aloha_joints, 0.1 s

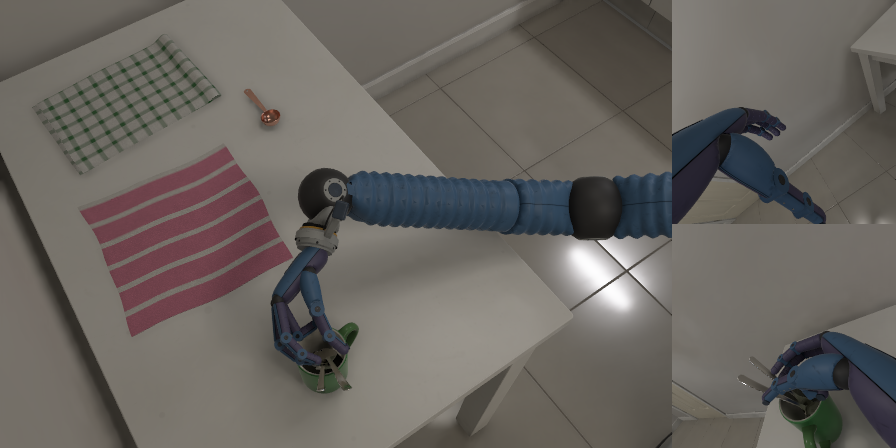R joints 51 43 5 62 96 -76 20, 864 -615 134, 12 96 -27, 99 -14 -7, 26, tips 15 21 145, 24 62 143, 7 62 142, -9 31 70. L joints 108 26 -76 107 66 -98 76, 712 -30 303, 0 0 -100, -100 0 0, 116, tips 15 27 139, 23 -111 142, 6 -111 142, -10 -112 137. Torso joints 226. Camera 991 -325 994, -25 -46 -85, -84 54 -5
[1.883, 0.453, -1.324, 1.865, 1.150, -1.708, 1.329, 1.00, 0.015, 0.027, 0.139, 0.023, -0.111, 0.142, 0.006, -0.111, 0.142, -0.010, -0.112, 0.137, 0.883, 0.743, 0.093, 1.082, 1.679, -1.334, 0.358, 0.22, 0.015, 0.021, 0.145, 0.024, 0.062, 0.143, 0.007, 0.062, 0.142, -0.009, 0.031, 0.070, 0.226]

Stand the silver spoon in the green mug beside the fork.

[1.883, 0.453, -1.324, 1.865, 1.150, -1.708, 1.329, 1.00, 0.015, 0.027, 0.139, 0.023, -0.111, 0.142, 0.006, -0.111, 0.142, -0.010, -0.112, 0.137, 0.918, 0.764, 0.093, 1.037, 1.685, -1.366, 0.344, 0.38, 0.015, 0.010, 0.144, 0.024, 0.073, 0.142, 0.007, 0.073, 0.142, -0.009, 0.031, 0.070, 0.226]
